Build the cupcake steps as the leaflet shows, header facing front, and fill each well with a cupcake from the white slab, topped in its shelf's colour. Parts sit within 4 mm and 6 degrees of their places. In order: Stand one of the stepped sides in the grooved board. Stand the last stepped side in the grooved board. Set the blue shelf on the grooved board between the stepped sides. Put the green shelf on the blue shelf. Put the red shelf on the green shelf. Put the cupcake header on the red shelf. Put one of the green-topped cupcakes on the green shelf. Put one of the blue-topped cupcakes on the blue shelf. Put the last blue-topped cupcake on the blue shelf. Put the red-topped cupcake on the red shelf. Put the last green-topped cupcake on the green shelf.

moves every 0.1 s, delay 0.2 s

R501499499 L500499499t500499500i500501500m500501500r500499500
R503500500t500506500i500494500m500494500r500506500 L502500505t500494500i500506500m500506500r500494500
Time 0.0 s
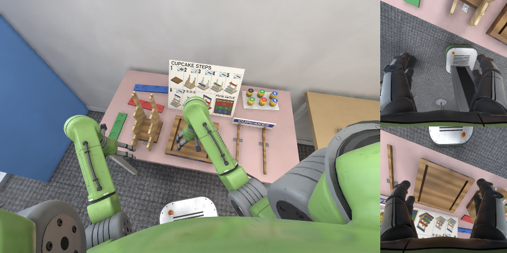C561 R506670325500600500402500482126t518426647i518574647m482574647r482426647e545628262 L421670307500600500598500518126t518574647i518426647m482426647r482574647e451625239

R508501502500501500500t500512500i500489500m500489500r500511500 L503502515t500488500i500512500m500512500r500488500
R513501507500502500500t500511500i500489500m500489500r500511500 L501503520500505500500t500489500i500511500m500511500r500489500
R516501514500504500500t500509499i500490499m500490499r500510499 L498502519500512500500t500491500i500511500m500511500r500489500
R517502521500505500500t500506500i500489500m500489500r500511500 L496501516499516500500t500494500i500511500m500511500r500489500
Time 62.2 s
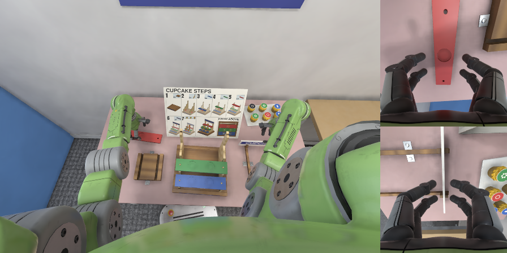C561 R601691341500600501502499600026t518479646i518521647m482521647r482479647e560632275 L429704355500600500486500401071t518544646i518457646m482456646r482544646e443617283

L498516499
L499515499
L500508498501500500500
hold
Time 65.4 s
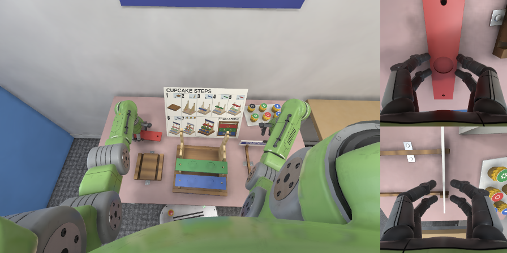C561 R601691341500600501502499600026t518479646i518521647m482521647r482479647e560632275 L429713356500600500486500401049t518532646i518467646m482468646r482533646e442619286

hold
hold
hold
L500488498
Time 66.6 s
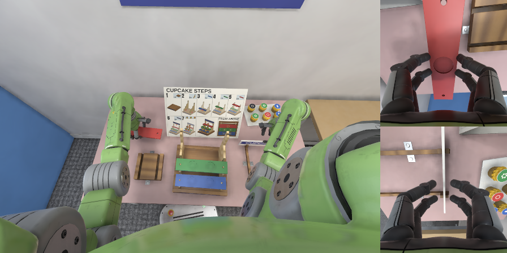C561 R601691341500600501502499600026t518479646i518521647m482521647r482479647e560632275 L436687345500600502487502401048t518532646i518467646m482468646r482532646e448615266

L529473461498498499500e507500465
L530476461e506502466
Re500500500 L532478462499499500500e504505468
L536479464499499500500e502505472
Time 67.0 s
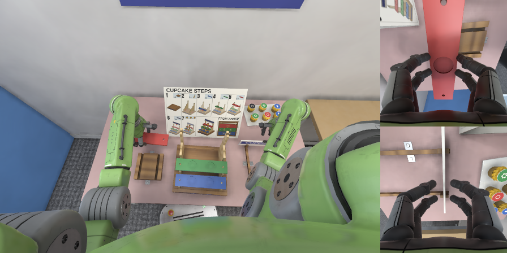C561 R601691341500600501502499600026t518479646i518521647m482521647r482479647e560632275 L449674329500600501489501401048t518532646i518467646m482468646r482532646e451614249

Re500500500 L538480465499498499500e500504477
L541482468e498500483
L544485472e498497491
Re500498500 L549488478e500500501
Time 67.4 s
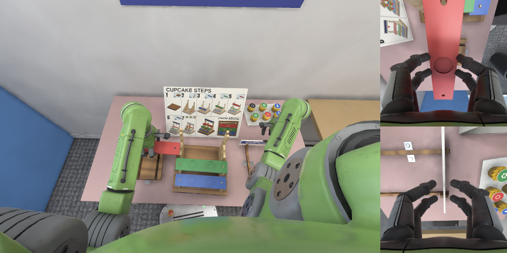C561 R600690341500600501502499600026t518479646i518521647m482521647r482479647e560631275 L465664314499600502491502400048t518532646i518467646m482468646r482532646e451615238

L552491484e504499509
L553496491e509496516
Re500502500 L554501497499499499500e515496522
L553507505e522499526
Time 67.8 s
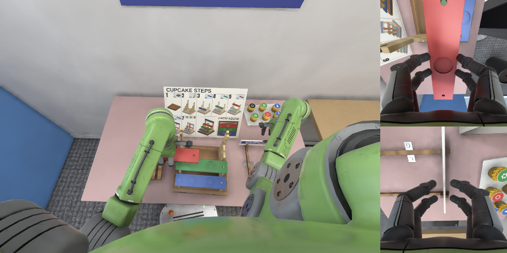C561 R600691341500600501502499600026t518479646i518521647m482521647r482479647e560631275 L486660307499600502491502400048t518532646i518467646m482468646r482532646e453615240

L551511511
L543515517
L534518521
L520517520
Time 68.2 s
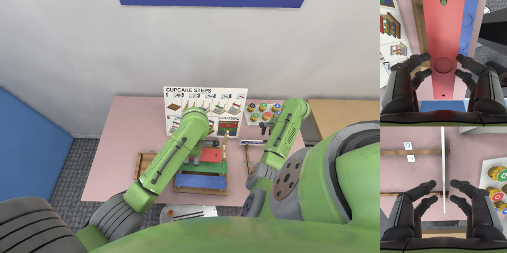C561 R600691341500600501502499600026t518479646i518521647m482521647r482479647e560631275 L509663310499600500492500400048t518532646i518467646m482468646r482532646e463614252

L507513516
L500507509
L499502502
hold
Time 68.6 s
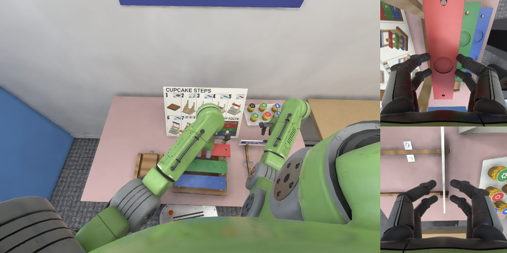C561 R600691341500600501502499600026t518479646i518521647m482521647r482479647e560631275 L516670318499600500492500400048t518532646i518467646m482468646r482532646e467615258

hold
hold
hold
hold
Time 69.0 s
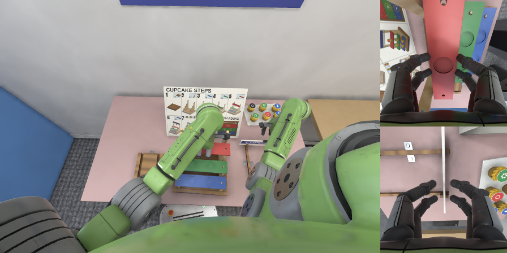C561 R600691341500600501502499600026t518479646i518521647m482521647r482479647e560631275 L516670319500600501492501400048t518532646i518467646m482468646r482532646e468616258

hold
hold
L499501498
L499504499500501501500
L499506499
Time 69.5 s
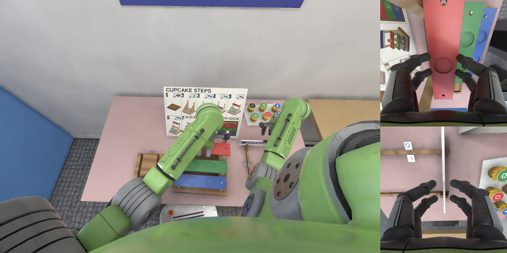C561 R600691341500600501502499600026t518479646i518521647m482521647r482479647e560631275 L516670319500600501492501400048t518532646i518467646m482468646r482532646e468616258

L499507499
L499508499
L499508499
L499505499
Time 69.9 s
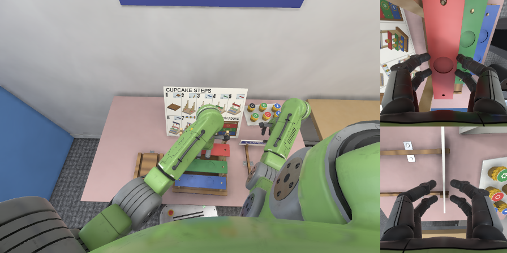C561 R600691341500600501502499600026t518479646i518521647m482521647r482479647e560631275 L516674319499600500491500400048t518532646i518467646m482468646r482532646e468617258

L499502498
hold
hold
L499501499t501471490i500541484m500542483r500462486
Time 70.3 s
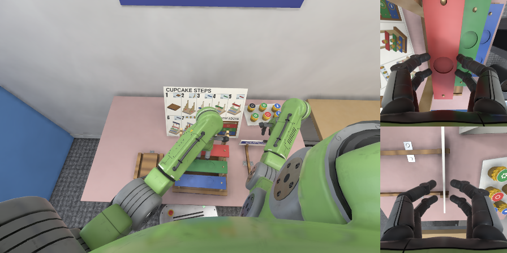C561 R600691341500600501502499600026t518479646i518521647m482521647r482479647e560632275 L516675319499600501491501400049t518532646i518466646m482467646r482533646e468618258

Lt500490498i500515497m500516497r500486497
Lt500501500i500500501m500500501r500500501
Li500499500m500499500r500501500
Lt500501500i500499500m500499500r500501500
Lt500501500i500499500m500499500r500501500
Lt500504500i500496500m500496500r500504500
Lt500505500i500496500m500495500r500504500
Li500497500m500497500r500503500
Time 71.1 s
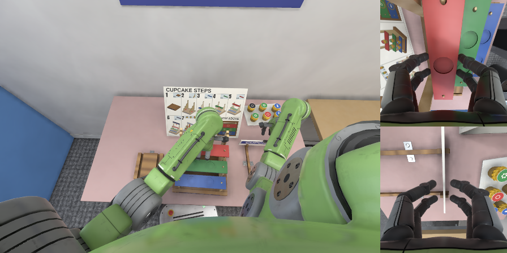C561 R600691341500600501502499600026t518479646i518521647m482521647r482479647e560631275 L516676319499600501491500400055t518535646i518464647m482465647r482536646e468618258

Li500499500
R499500499 L500497499t500503500i500498500m500497500r500503500
R498505498 L500489499t500505500i500495500m500495500r500505500
R497511498 L499480500500499500500i500496500
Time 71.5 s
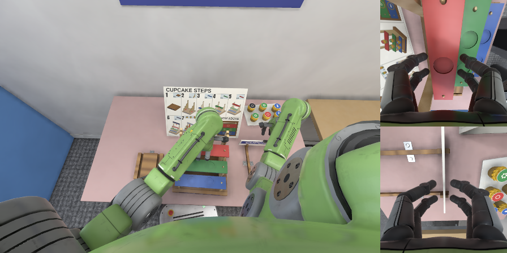C561 R600691341500600501502499600026t518479646i518521647m482521647r482479647e560632275 L516676319499600501491500400063t518539646i518461647m482461647r482539646e468618258

R498514498501500499500 L496468504500497500500
R499513498 L491459509500496500500
R499507499 L482457516500495500500
L473461520500494500500
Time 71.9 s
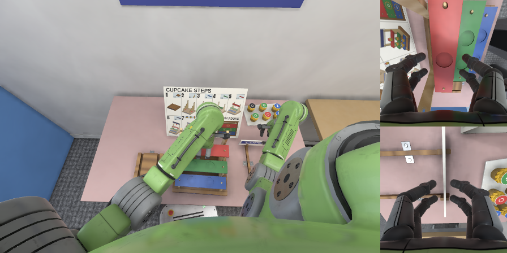C561 R600696341500600501502499600026t518479646i518521647m482521647r482479647e559633274 L515665320499600501494501400071t518544646i518457647m482457647r482543646e468612260

R499499499 L463470520500493500500
L455480518499493500500
Re500499500 L450491515499493500500e486499503
R499499499 L448500512500493500500
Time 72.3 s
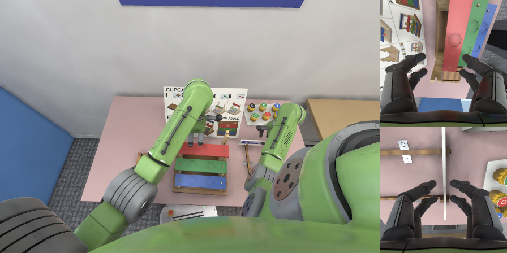C561 R600697341500600501502499600026t518479646i518521647m482521647r482479647e559633274 L501650329500600501503501400071t518544646i518457647m482456647r482544646e464605263

L448507511500494501500
L449512512500494501500
L451513515500494501500
L455511517500494501500
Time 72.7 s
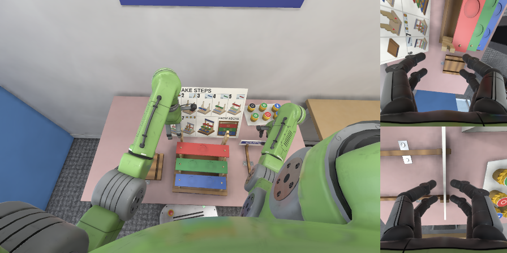C561 R600697341500600501502499600026t518479646i518521647m482521647r482479647e559633274 L479651335500600500513500401071t518544646i518457646m482456647r482544646e458607263

L464506515501496501500
L475500511501497500500
L487498505
hold
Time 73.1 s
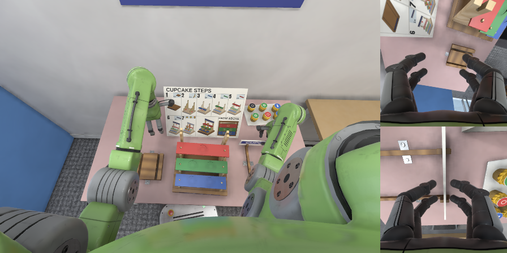C561 R600697341500600501502499600026t518479646i518521647m482521647r482479647e559633274 L461654342501600499521499402071t518544646i518457646m482456647r482544646e454608267

hold
hold
R500505500500501500500e502495503
R500512501499501500500e503495505
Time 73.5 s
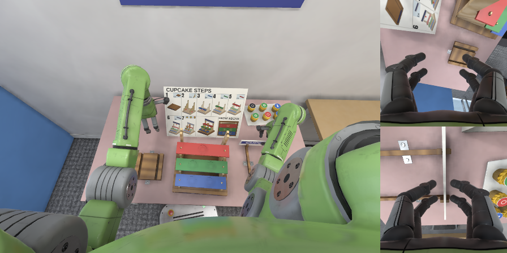C561 R600697341500600501502499600026t518479646i518521647m482521647r482479647e559633274 L460654342500600500522500402071t518544646i518457646m482456647r482544646e453608267

R500516500e502500504
R500516499t500502500i500497500m500497500r500503500e501504502
R500514499t500504500i500495500m500495500r500505500
R499512499t500504500i500495500m500495500r500505500
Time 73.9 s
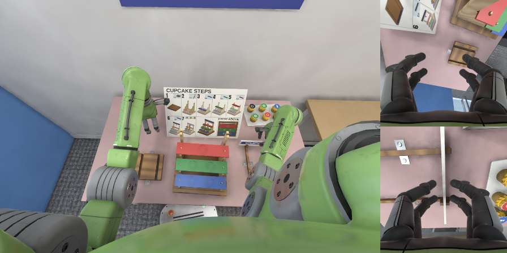C561 R600704341500600500503500600026t518479646i518521647m482521647r482479647e560633275 L460655342500600500522500402071t518544646i518457647m482456647r482544646e454609267

R499507498t500504500i500496500m500496500r500504500
Rt500507498i500489496m500489496r500511496
Rt500501500i500499500m500499500r500501500
Rt500505498i500492497m500492497r500508497
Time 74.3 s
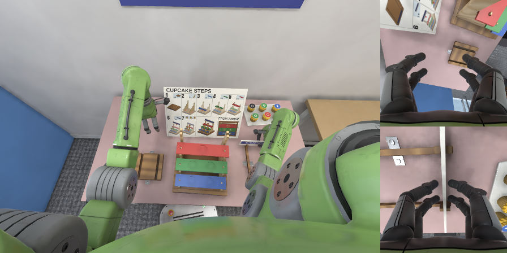C561 R600708341500600500503500600015t518484646i518515647m482515647r482485647e560634275 L460655342500600500522500402071t518544646i518457646m482456647r482544646e453609267

Rt500514494i500479490m500479490r500521490
Rt500526485i500463476m500463476r500537476
Rt500529481i500460468m500459468r500542467
R499498499
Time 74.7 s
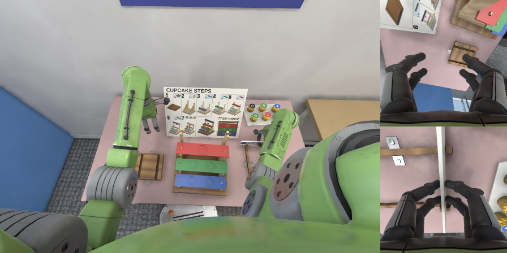C561 R600708341500600500503500600001t518491644i518507644m482508644r482491644e560634275 L460655342500600500522500402071t518544646i518457646m482456647r482544646e454609267

R499494499i500461469m500461469
R499490499
R499484499t500527482
R500480499
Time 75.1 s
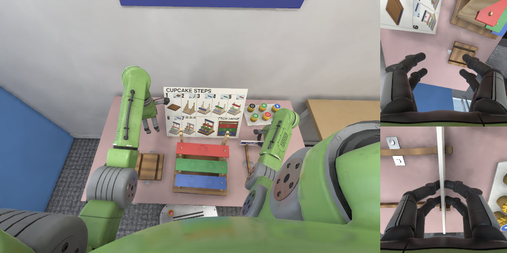C561 R600706341501600501503499600000t518492643i518507643m482507644r482492644e560633275 L460655342500600500522500402071t518544646i518457646m482456647r482544646e453609267

R500485499
R499494499
hold
hold
